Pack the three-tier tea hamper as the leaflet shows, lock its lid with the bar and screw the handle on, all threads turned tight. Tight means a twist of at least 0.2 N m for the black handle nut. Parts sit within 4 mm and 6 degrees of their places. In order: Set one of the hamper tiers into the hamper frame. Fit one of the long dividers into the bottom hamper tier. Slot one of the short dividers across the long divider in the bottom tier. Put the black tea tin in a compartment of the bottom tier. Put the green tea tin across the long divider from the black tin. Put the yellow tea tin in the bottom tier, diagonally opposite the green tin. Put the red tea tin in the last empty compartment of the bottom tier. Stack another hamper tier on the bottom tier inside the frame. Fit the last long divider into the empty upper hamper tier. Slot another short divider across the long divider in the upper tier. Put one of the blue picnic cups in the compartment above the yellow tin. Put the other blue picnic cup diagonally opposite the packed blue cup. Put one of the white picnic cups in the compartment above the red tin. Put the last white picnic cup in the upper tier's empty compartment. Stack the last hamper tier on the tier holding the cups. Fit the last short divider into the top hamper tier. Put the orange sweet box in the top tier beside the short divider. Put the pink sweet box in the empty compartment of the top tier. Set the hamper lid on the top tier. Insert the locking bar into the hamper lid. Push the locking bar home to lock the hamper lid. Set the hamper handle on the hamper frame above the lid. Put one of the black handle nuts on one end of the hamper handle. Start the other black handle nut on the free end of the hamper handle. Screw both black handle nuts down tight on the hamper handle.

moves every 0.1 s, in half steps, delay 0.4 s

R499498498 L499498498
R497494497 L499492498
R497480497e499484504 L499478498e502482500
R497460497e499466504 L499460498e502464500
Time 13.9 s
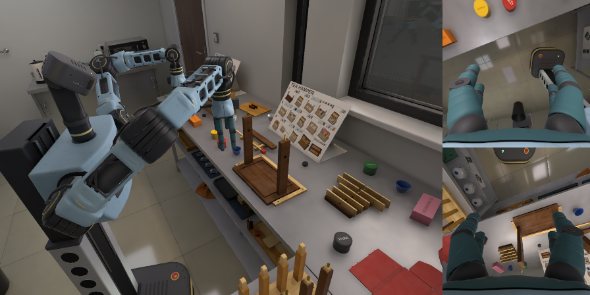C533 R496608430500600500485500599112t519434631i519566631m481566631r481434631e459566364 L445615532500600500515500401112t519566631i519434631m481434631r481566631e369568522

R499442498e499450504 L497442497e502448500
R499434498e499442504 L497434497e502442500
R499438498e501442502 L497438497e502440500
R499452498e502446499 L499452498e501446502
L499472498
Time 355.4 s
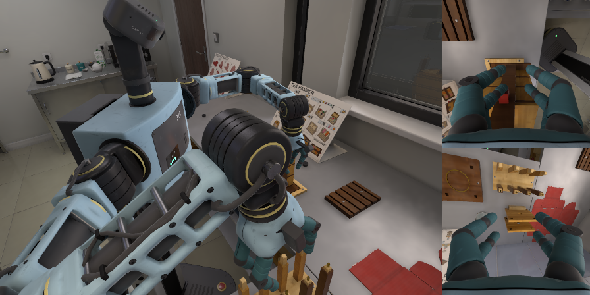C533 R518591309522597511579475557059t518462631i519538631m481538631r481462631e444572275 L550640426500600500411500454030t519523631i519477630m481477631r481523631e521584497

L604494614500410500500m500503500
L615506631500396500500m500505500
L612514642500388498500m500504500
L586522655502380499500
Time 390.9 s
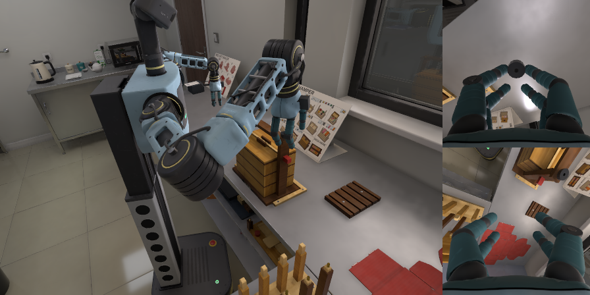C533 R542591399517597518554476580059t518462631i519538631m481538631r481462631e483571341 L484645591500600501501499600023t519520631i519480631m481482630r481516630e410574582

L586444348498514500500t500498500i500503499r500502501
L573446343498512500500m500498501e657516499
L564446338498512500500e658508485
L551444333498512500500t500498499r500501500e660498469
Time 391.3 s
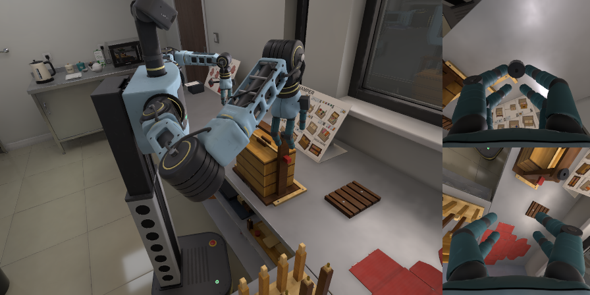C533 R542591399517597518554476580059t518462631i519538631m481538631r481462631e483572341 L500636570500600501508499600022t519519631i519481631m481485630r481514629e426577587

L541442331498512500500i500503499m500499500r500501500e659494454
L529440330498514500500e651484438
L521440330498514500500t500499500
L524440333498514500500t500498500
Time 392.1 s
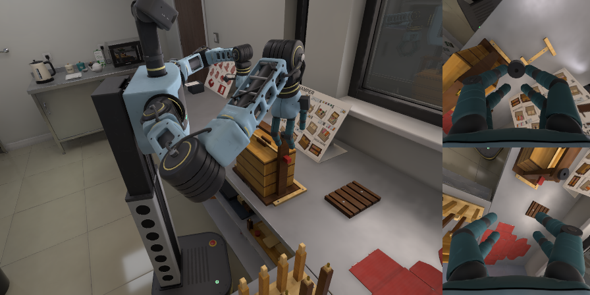C533 R542591398517597518554476580059t518462631i519538631m481538631r481462631e483572341 L519618521500600501521499598023t519520631i519480631m481483631r481516630e473579580

L508498475498502500500i500503499m500499500e515488481
Lm500499500
Lr500501500
Lm500499500
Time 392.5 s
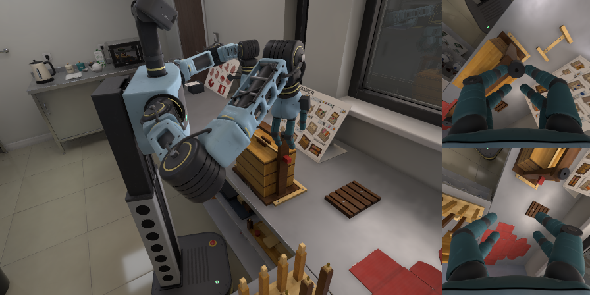C533 R542591398517597518554476580059t518462631i519538631m481538631r481462631e483572341 L523611499500600501528499596023t519519631i519480631m481484630r481515630e491573565

hold
hold
Li500504499m500501500r500499500
hold
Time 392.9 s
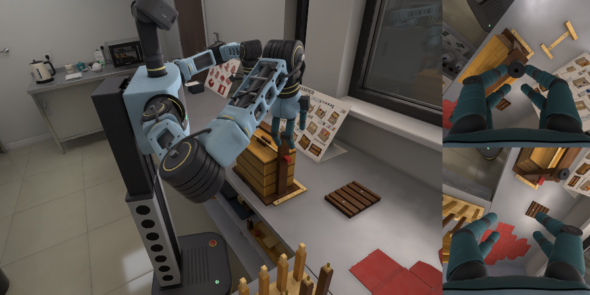C533 R542591398517597518554476580059t518462631i519538631m481538631r481462631e483572341 L525611495500600501529499596023t519520631i519480631m481483631r481516630e493571563

L495500505i500505499
Li500504499
hold
Li500503499m500499500r500501500
hold
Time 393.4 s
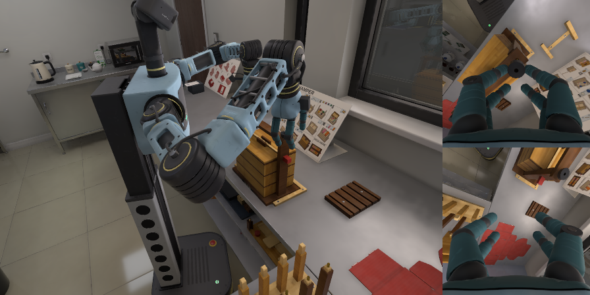C533 R542591398517597518554475580059t518462631i519538631m481538631r481462631e483572341 L525611495500600500529500596023t519520631i519480631m481483631r481516630e493571563

hold
L496508501
L496518501
L496526501i500504499m500501500r500499500
L496528501
L498522501
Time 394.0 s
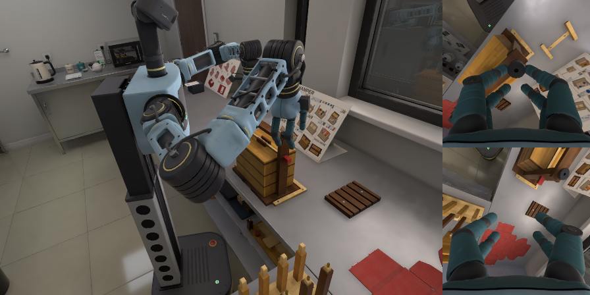C533 R542591398517597518554475580059t518462631i519538631m481538631r481462631e483572341 L524611496500600500529500596023t519520631i519480631m481483631r481516630e492571563

hold
hold
Li500503499m500499500r500501500
hold
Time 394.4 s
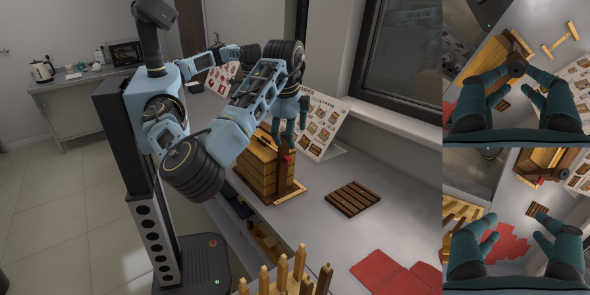C533 R542591398517597518554475580059t518462631i519538631m481538631r481462631e483572341 L524615496500600500529500596023t519520631i519480631m481483631r481516630e492573563

hold
R498504516498474501500t500511500i500489500m500489500r500511500
R500508533495448503500t500504500i500494500m500494500r500506500 Li500504499m500501500r500499500
R502514552493414504500t500504500i500496500m500496500r500504500
R504518567491390504500t500504500i500495500m500495500r500505500 Lt500497499i500505499m500502499r500498499
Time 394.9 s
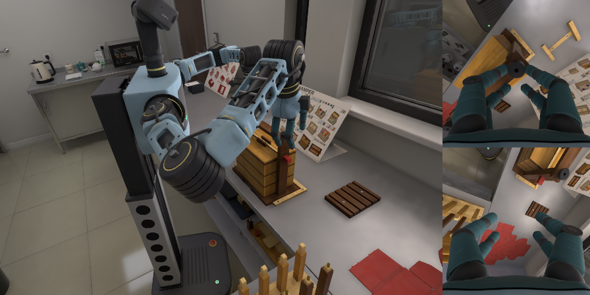C533 R542591398517597518554475580059t518462631i519538631m481538631r481462631e483572341 L524616496500600500529500596023t518520631i519480631m481483631r481516630e492574564

R504522575489374503500i500494499m500494499r500506499e573488548
R504524579489366502500t500509498i500486497m500486497r500514497 Li500504499m500501500r500499500
R503524581490364500500t500502500i500497500m500497500r500503500
R501524582490364498500t500506499i500491499m500491499r500509499
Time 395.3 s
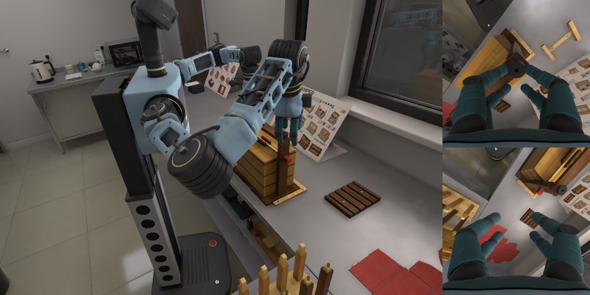C533 R542593403510598519530478593048t518468631i519532631m481532631r481468631e487572343 L524616496500600500529500596023t518520631i519481631m481483631r481516630e492574564

R503522583489364493500t500498501i500504501m500504501r500496501
R503522583492364492500i500504501m500504501r500496501 Lt500498500i500503499m500499500r500501500
R501522582492364490500e556488573
R501524582494366490500e547478571 Lm500498500r500502500
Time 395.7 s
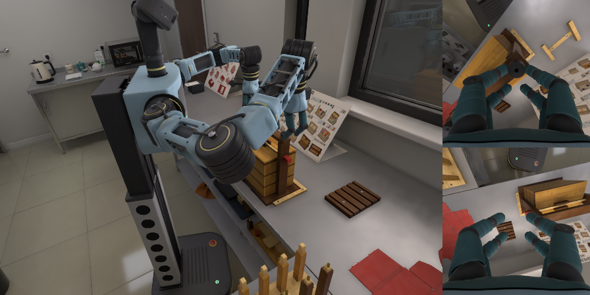C533 R543597415496599516462484591033t518475630i519523630m481523630r481477630e498570350 L524616496500600500529500596023t518520631i519481631m481484630r481515630e492574564

R501524581495366488500e540484565 Li500503499
R499524580497366487500e536490564
R500524578501368488500
R501526572503374488500 Li500503499
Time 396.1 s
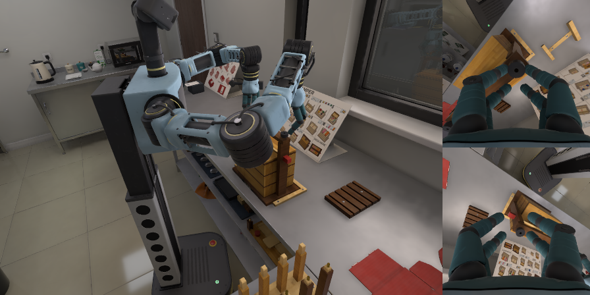C533 R544600427492599506410490543037t518473631i519526631m481526631r481474631e509570361 L524616496500600500529500596023t518520631i519480631m481484630r481515630e492574564

R500532558502400490500 Lt500499499
R499538539504430493500
R497544522503462495500 L496498499
R496546509503482497500 Lt500497500i500506499m500502500r500498500
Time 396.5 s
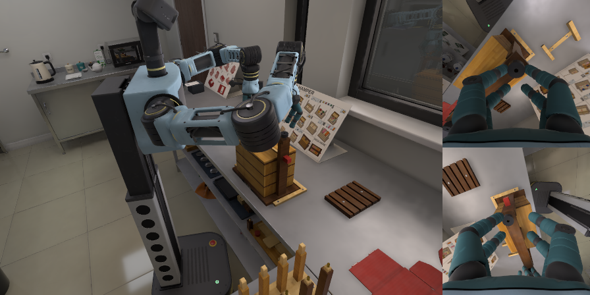C533 R545604439496600499403496474038t518473631i519527631m481527631r481473631e515568372 L524616496500600500529500596023t518520631i519480631m481483630r481516630e492574564

R497542503 Lt500495498i500510497m500506498r500494498
R498536500 Lt500493498i500511497m500507498r500492498
R498524500500500500500 Lt500494499i500509498m500505499r500495499
Lt500496499i500506498m500501500r500500501
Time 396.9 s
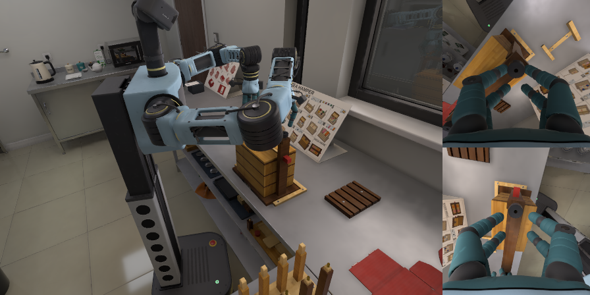C533 R545610446500600500420500440038t518473631i519527631m481527631r481473631e518571376 L524616496500600500529500596024t518520631i519480631m481482630r481516630e492574564

Lt500497499i500505498m500497501r500503501
Lt500498499m500496501r500504501
Li500504499m500496501r500504501
Lt500498500i500503499m500497501
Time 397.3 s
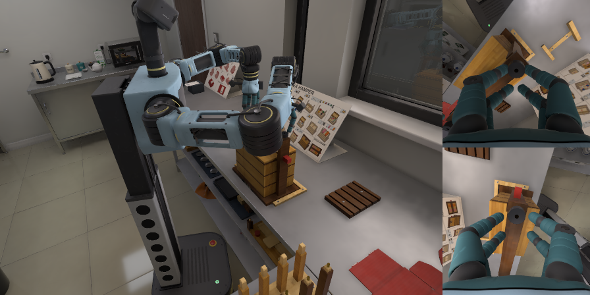C533 R545616446500600500421500438038t518473631i519527631m481527631r481473631e518574376 L524616496500600500529500596022t518519631i519481631m481488629r481510629e492574564

Rt500505500i500495500m500495500r500505500 Lt500497499i500505499m500499500r500501500
Lt500493498i500510497m500505498r500495498
Ri500495500m500495500 Lt500490497i500515495m500510496r500490496
Rt500505500i500495500m500495500r500505500 Lt500491497
Rt500504500i500495500m500495500r500505500 Lm500506498
Rt500501500i500498500m500498500r500502500 Lt500493498i500512496m500501500r500499500
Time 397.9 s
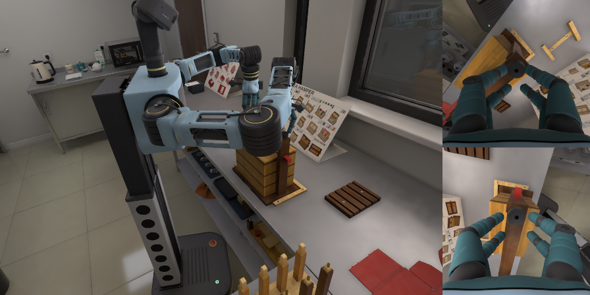C533 R545616446500600500421500439037t518474631i519527631m481526631r481474631e518574376 L524616496500600500529500596023t518520631i519480631m481484630r481515630e492574564

Rt500503499i500493498m500494498r500506498 Lt500494498i500510497m500498501r500502501
Rt500507498i500487496m500489496r500511496 Lt500495499i500508498m500496502r500504502
R498500500500508500500t500508497i500486495m500488495r500512495 L498498500500508500500t500496499i500507498m500495502r500505502
R503500503500546500500e501490504 L496500493500546500500
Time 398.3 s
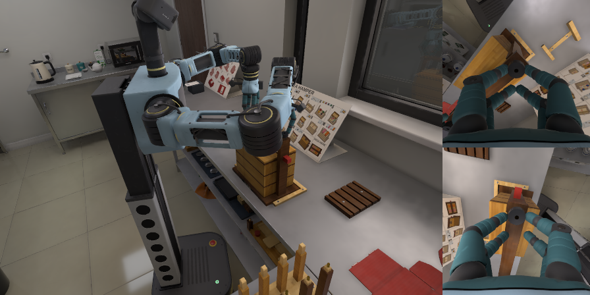C533 R545616446500600500421500439025t518480631i519521631m481520631r481480631e518574376 L524616496500600500529500596021t518519631i519481631m481492627r481507627e492574564

R511500505500590500500t500509497i500484495m500493498r500507498 L491502487500590500500t500497499i500506498m500496501r500504501
R517500504500628500500i500485495 L485504484500628500500
R522500503500646500500t500510497i500484494m500496499 L481502483500646500500
R523500497500652500500r500503499 L479502487500654500500t500495499i500509498m500502500r500498500
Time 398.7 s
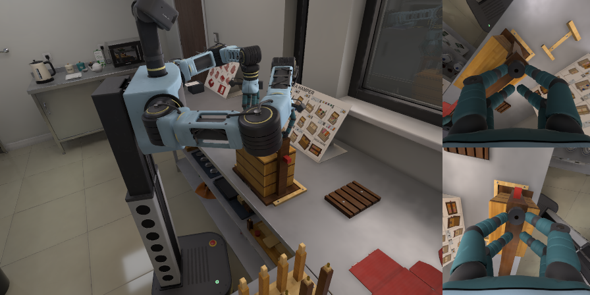C533 R545616446500600500421500439022t518481631i519519631m481511628r481489628e518574376 L524616496500600500529500596022t518519631i519481631m481489629r481509629e492574564

R522500493500654500500i500485495e501494504 L476500490500656500500t500493498i500512496m500505498r500495498
R519500488500656498500t500509497i500486495m500498499r500502499e499492498 L475500494500656500500t500492498i500513496m500507498r500493498
R518500486499656498500t500508498i500487496m500499500r500501500e497492495 L473500500500656500500t500493498i500512496m500504498r500496498
R513500480500656500500r500500501e496496491 L474500504500656500500t500495499i500510497m500501500r500499500
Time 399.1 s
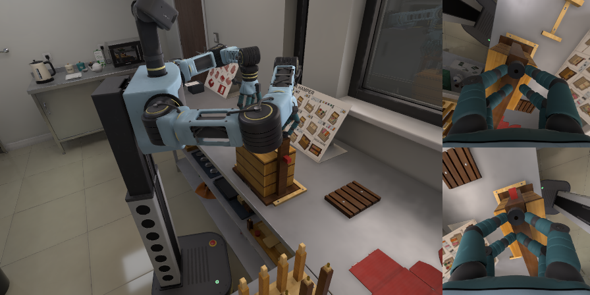C533 R548616447500600500401500490021t518481630i519519631m481507627r481493627e518573377 L523616494500600500575500566022t518519631i519481631m481486629r481513630e493575563

R510500478500656500500i500488496m500500501e495496488 L475502510500656500500t500496499i500508497m500497501r500503501
R506500477500656500500t501507498r500499500e493494486 L478502515500656502500t500497499i500506498m500495502r500505502
R500500475500656500500t501506498i500490497m500502500r500498500e492494484 L481500518500656502500i500505499m500494502r500506502
R495500476500656500500t501505499i500492498m500503501r500497501e490494481 L485500521500656502500t500498500
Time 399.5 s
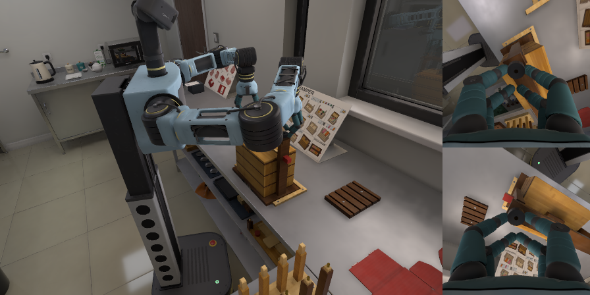C533 R552616445500600500432500573021t518481630i519519631m481507627r481493627e518572377 L519616493500600500598500479021t519518631i519481631m481491628r481508628e493577563

R489500477500654500500t500504499m500504501r500497501 L490500524500656500500t500497499i500506498m500498500r500502500e481496520
R485500478500654500500t500505499m500502501 L494500525500656500500t500495499i500509497m500502499r500498499e481488518
R482500481500656500500t500506498i500491497r500499500 L500500525500656500500m500503499r500497499e481488520
R479500485500656500500m500499499 L505500522500656500500t500493498i500510497m500504499r500495499
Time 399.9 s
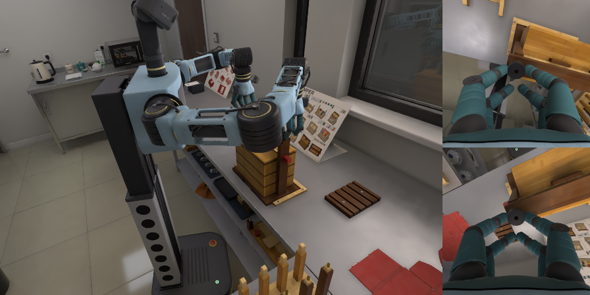C533 R553616442500600500498500600021t518481630i519519631m481507628r481492628e517571375 L516617494500600500559500419022t519519631i519481631m481488629r481511629e492578565

R476500490500656500500r500501499 L509500521500656500500i500511497m500504499r500496499
R475500494500656500500 L514500518500656500500i500510497m500502499r500498499
R473500500500656500500t500507498i500489496m500498499r500502499e496494493 L519500515502656500500t500495498i500509497m500499500r500501500
R474500504500656500500t500508498i500488496m500497499r500503499e497488497 L520500511502656500500t500496499i500507498m500497501r500503501
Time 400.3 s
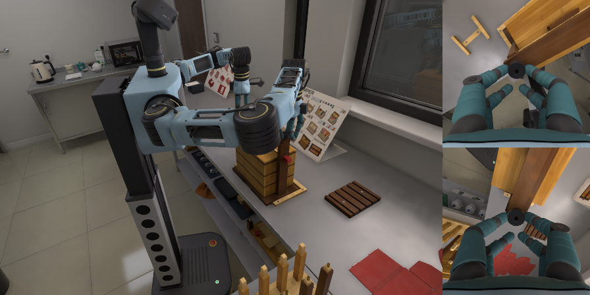C533 R551617439500600500572500569022t518481631i519519631m481510629r481489629e515570371 L515617498500600500480500402022t519519631i519481631m481487629r481512629e489577568

R475500508500656500500t500509497i500487496r500504499e500488502 L521500505500658500500i500506498m500496501r500504501
R478500513500656500500r500503499e501490504 L522500501500658500500i500507498m500499501r500502501
R479500518500656500500t500508498i500488496r500501500e503488511 L522500495500656500500t500494499i500509498m500501500r500499500
R485500521500656500500e505486514 L521500491500656500500t500494498i500510497m500503499r500497499
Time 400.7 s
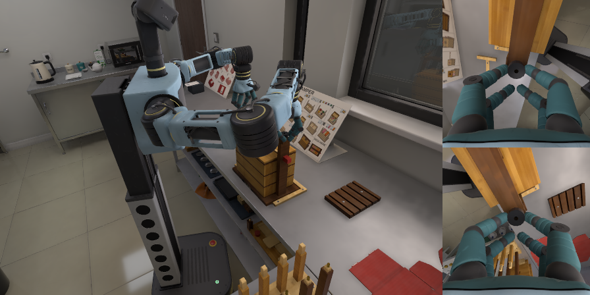C533 R548617437500600500600500493021t518481631i519519631m481509628r481490628e514570369 L517617501500600500414500448022t519519631i519481631m481490628r481509628e487579569

R489500522500648500500t500507498i500490497m500501501r500499501e506488516 L517500488500648500500
R492500517500610500500t500506498m500502501r500498501e505490514 L511500490500610500500t499495499i500508498m500499500r500501500
Ri500492498m500503501r500497501 L506500493500566500500t499496499i500507498
Rt500505499i500493498m500503501r500497501 Li500506498m500497501r500503501
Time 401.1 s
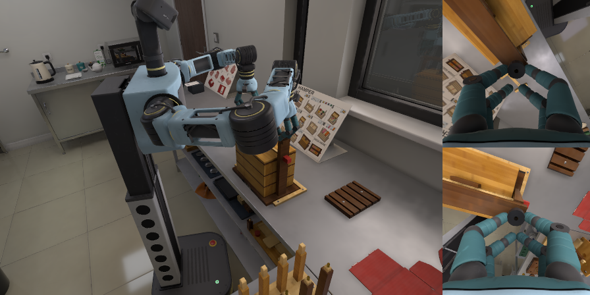C533 R545617439500600500562500422021t518481631i519519631m481507627r481493627e514568369 L521617501500600500404500529022t519519631i519481631m481487629r481512629e489580568

R498500501t500504499i500494498m500504501r500496501 Lt500497499r500503501
Rt500505499i500493498m500502501r500498501 Lm500498501
Rt500506498i500492498m500499500r500501500 Lt500496499m500499500r500501500
R498500500500492500500t500505499i500493498m500499500r500501500 L498500501500492498500t500497499i500506499m500501500r500499500
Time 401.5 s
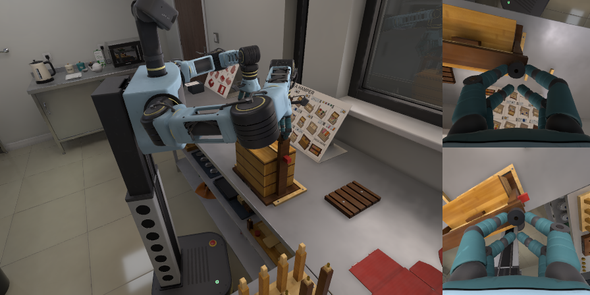C533 R543617442500600500502500400021t518481631i519519631m481509628r481491628e514566371 L524617500500600500442500581022t519519631i519481631m481488629r481510629e490580566

R500500492500452500500t500501500i500498500 L492500506500450498500t500499500i500502500m500501500r500499500
R502498484500404500500t500499500i500501500m500502500r500498500 L487498511500402498500t500501500i500499500m500499500r500501500e488488514
R505498479500364500500t500496500i500503500m500504500r500496500e497506489 L480498514500362500500t500503500i500497500m500496500r500504500e481472518
R510498478500344500500t500495500i500505500m500506500r500494500e497512489 L475498510500342500500t500505500i500495500m500494500r500506500e481468518
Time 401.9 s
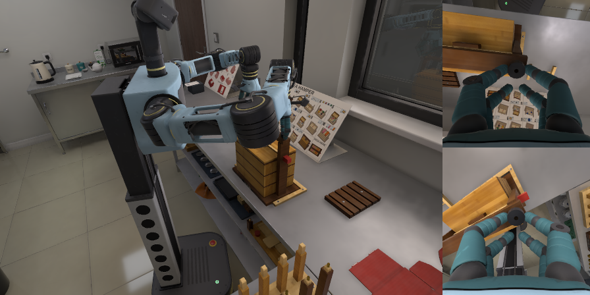C533 R543617442500600500498500400022t518481631i519519631m481511629r481488629e514566371 L524617500500600500445500584022t519519631i519481631m481486630r481513630e491580566

R513498480500336500500e498516491 L472498506500336500500e484474515
R518498484500334500500t500499500i500502500m500507501r500493501e501520496 L471498501500334500500t500502500m500495501r500506501
R521498489500334500500m500507502r500493502e503512503 L472498495500332500500i500499500m500495501r500506501
R524500494500334500500m500507502r500494502 L474500490500332500500
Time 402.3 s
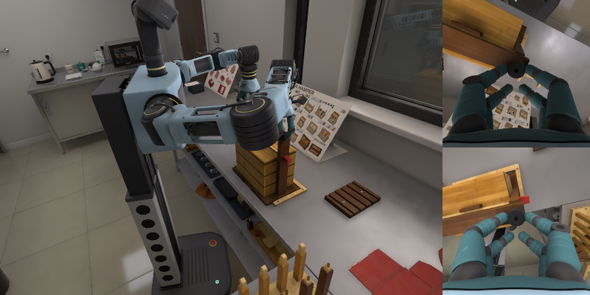C533 R544617440500600500535500406025t518479631i519521631m481512629r481488629e514567370 L523617501500600501418500557026t519521631i519479632m481486629r481513629e489579567

R525500500500334500500r500495501 L477500484500332498500m500496501r500504501
R523500506500332500500m500503501 L480500481500332498500
R520498511500332500500e513506522 L485498476499332498500e509486488
R517500516500332500500t500499500e513504524 L490498475498332500500r500501500e512484484
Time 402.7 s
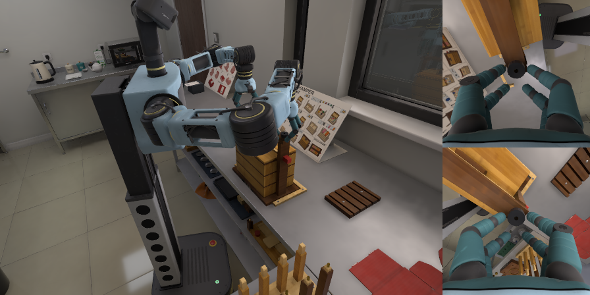C533 R547616438500600500594500467032t518476631i519524631m481519629r481481630e514569369 L518617501500600501404500473033t519524631i519475632m481480630r481520630e487575569

R513498522500334498500m500501500e512502526 L496498474498332500500r500501500e515480481
R509498523500334498500e512502526 L502500474500334500500
R502498525500334498500 L508500475500332500500
R498500526500334498500 L511500478500332500500
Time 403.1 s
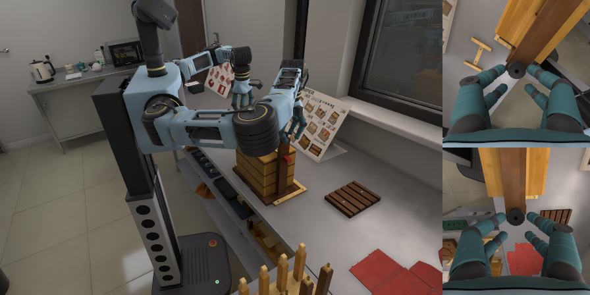C533 R551617438500600500585500553031t518476631i519524631m481523631r481476631e515571371 L516617499500600501461501408033t519524631i519476632m481477631r481523631e488574569

R492500525500334500500 L516498483500332498500
R486500523498334500500e509504521 L520498486500332498500
R481498520500334500500e505504512 L522498493500334498500
R477498517500334500500e504502509 L523500497500334498500
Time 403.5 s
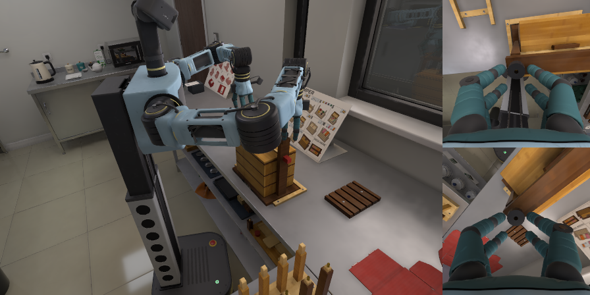C533 R553616441500600500513500599032t518476631i519524631m481524631r481476631e517571374 L516617495500600501547501412033t519524631i519476632m481476631r481524631e490571566

R474498512500334500500e501506502 L523498506500334498500
R472500506500334500500e499508496 L522500510500332498500
R471500499500334500500e499508496 L519498515499332498500
R471500493500332500500e497508489 L516498520499332498500
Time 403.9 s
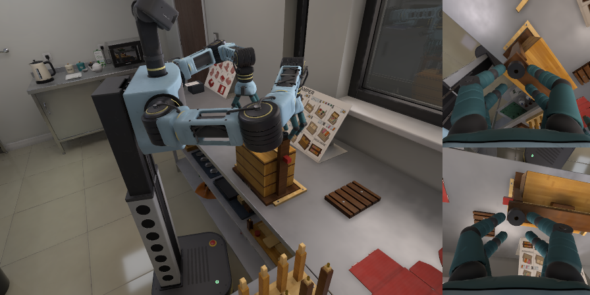C533 R552617445500600500431500573032t518475631i519524631m481524631r481476631e518572377 L519617493500600501598500482033t519524631i519476632m481476631r481524631e492569563

R474498490500332500500e495506486 L511498523499332498500
R477498486500342500500 L505500524500340500500
R484500488500384500500 L500500516500382500500
R490500491500432500500
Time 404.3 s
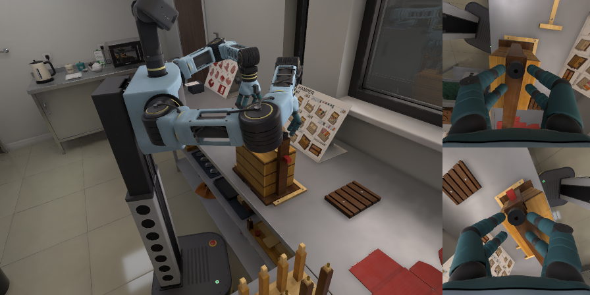C533 R548617447500600500400500493032t518475631i519524631m481524631r481476631e518573377 L523617494500600501576500565033t519524631i519476632m481476631r481524631e492567563

L499498504500470500500
hold
hold
hold
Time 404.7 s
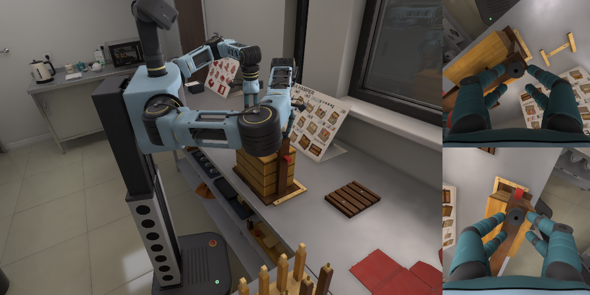C533 R544617445500600500443500418032t518475631i519524631m481524631r481476631e517574374 L524617497500600500497500600033t519524631i519476632m481476631r481524631e489565565

R498498500t500505500i500494500m500495500r500504500 Lt500494499i500506499m500505500r500495500
hold
Rt500505500m500495500r500504500 Lt500495500i500506500
Rt500504500i500497500m500496500r500504500 Lt500499500i500502500m500502500r500498500
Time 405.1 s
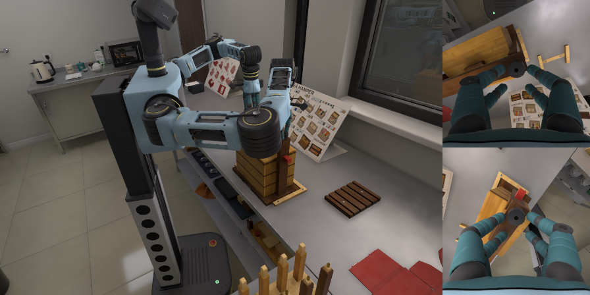C533 R544617444500600500449500414032t518475631i519524631m481524631r481476631e517574374 L525617498500600500489500599033t519524631i519476632m481476631r481524631e489565565

Rt500503499i500493498m500495499r500505499 Lt500496499i500508498m500507498r500493498
Rt500507497i500487495m500490496r500510497 Lt500492497i500514495m500512496r500488496
R498500500500508500500t500510496i500482493m500486494r500513495 L496500499500510500500t500490496i500517493m500514494r500486494
R503498505500548500500t500509497i500484494m500489496r500510496 L496500493500550500500m500510496r500490496e506500493
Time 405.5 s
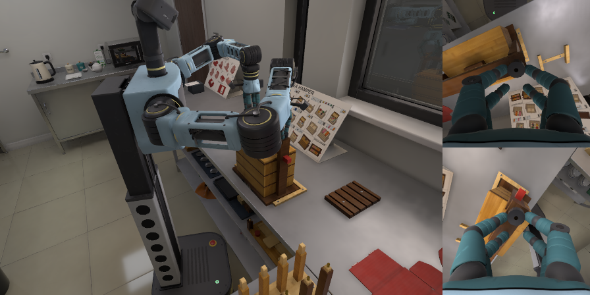C533 R544616444500600500449500414024t518480631i519520632m481519631r481480631e517574374 L525616498500600500489500599024t519520631i519480631m481481631r481520631e489565565

R510498511500596500500t500511497i500482494m500492497r500508497 L494498484500598500500t500489497i500517494m500507498r500493498
R515498514500636500500i500483494r500504499 L491498479500638500500
R520498513500656498500t501510497i500484495m500499500r500502500e507488520 L485498478500658500500t500490497m500503499r500497499
R523498508500664498500t501508498i500486495m500501501r500499501 L480498479500664500500t500491497i500515494m500502499r500498499
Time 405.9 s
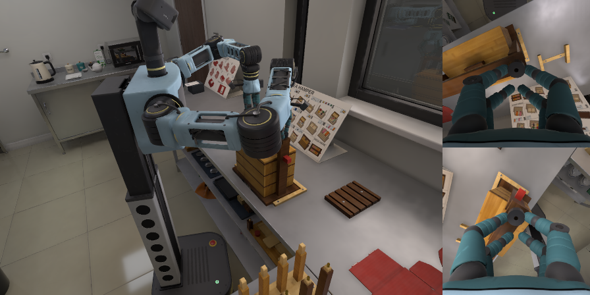C533 R544617444500600500447500415021t518481630i519518631m481509627r481490628e517574374 L525617497500600500491500600021t519518630i519481631m481492627r481508627e489565565

R524498502500666498500t501506498i500488496m500503501r500497501 L476500482500666500500t500494498i500513496m500499500r500501500
R524498495500666500500t500504499i500490497m500505502r500495502 L472500487500668500500t500495499i500510497m500496502r500504502
R523498491500666500500t500503499i500492498m500506502r500494502e501494504 L471500493502668500500t500496499i500509498m500495502r500505502e502510500
R520498486500666500500t500502499i500493498m500506502r500494502e499494498 L469500499502668500500t500495499i500508498
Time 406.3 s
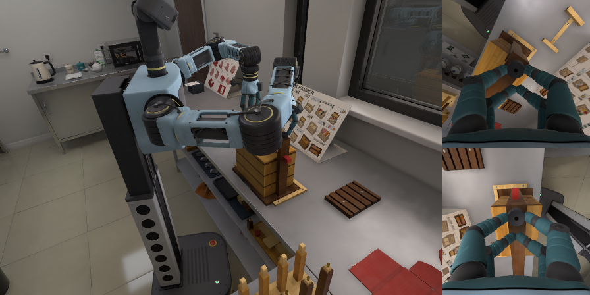C533 R547617446500600500406500467021t518482631i519519631m481506627r481492627e518574376 L524617494500600500556500583021t519518630i519481631m481494627r481507627e491566564

R517498481500666500500e497490495 L472500506502666500500
R511498478500666500500t500504499i500492497m500501500r500499500e495494488 L473500510500666502500t500495499
R508498475498666500500t500506499i500487496m500496499r500504499e493494486 L475500517500666502500i500507498
R502498474500666500500t500509497i500483494m500492497r500508497e492492484 L481500520500666502500
